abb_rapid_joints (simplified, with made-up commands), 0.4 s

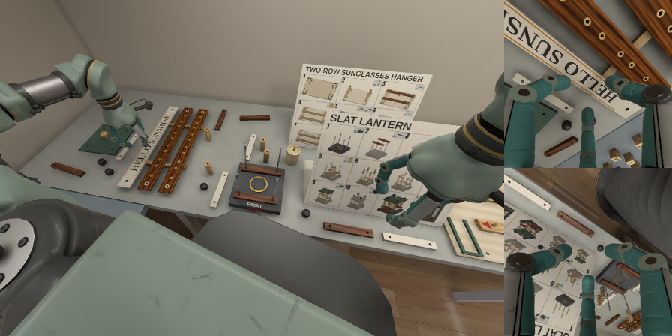R joints 103 39 -76 133 -110 123 127, 330 -149 1070, 0 0 -100, -30 96 0, 48, tips 0 -32 147, 28 16 147, -28 16 147. L joints 99 89 -107 91 -120 98 -122, 351 602 894, -1 -1 -100, -7 -100 1, 50, tips 0 33 147, 29 -17 147, -29 -17 147. Torso joints 352. Base. Head 24 54. Camera 91 32 1377, 53 24 -81, 41 -91 0
T_ROB_R: MoveAbsJ [103.0,39.2,-75.6,132.8,-109.6,123.0,126.9], v10, fine, tool0;
T_ROB_R: g_MoveTo 48.2;
T_ROB_R: Set_thumb [0.0,-31.9,146.8];
T_ROB_R: Set_index [27.7,16.3,146.9];
T_ROB_R: Set_middle [-27.8,16.2,146.7];
T_ROB_L: MoveAbsJ [98.5,89.5,-106.8,91.3,-119.7,98.4,-122.4], v10, fine, tool0;
T_ROB_L: g_MoveTo 50.5;
T_ROB_L: Set_thumb [0.0,33.3,146.6];
T_ROB_L: Set_index [28.7,-16.8,146.8];
T_ROB_L: Set_middle [-28.6,-16.9,146.6];
Set_torso [352.3];
Set_base [0.0,0.0,0.0];
Set_head [24.4,53.9];

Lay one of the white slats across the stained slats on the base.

T_ROB_R: MoveAbsJ [102.9,39.4,-75.8,133.0,-109.6,122.6,127.1], v10, fine, tool0;
T_ROB_R: Set_thumb [0.0,-32.7,147.4];
T_ROB_R: Set_index [28.0,16.5,147.0];
T_ROB_R: Set_middle [-27.9,16.3,147.0];
T_ROB_L: MoveAbsJ [93.0,83.0,-111.7,61.9,-106.4,87.7,-126.1], v300, fine, tool0;
T_ROB_L: g_MoveTo 50.6;
T_ROB_L: Set_thumb [0.0,33.9,145.9];
T_ROB_L: Set_index [28.4,-16.3,146.1];
T_ROB_L: Set_middle [-28.9,-17.0,146.7];
Set_torso [354.2];
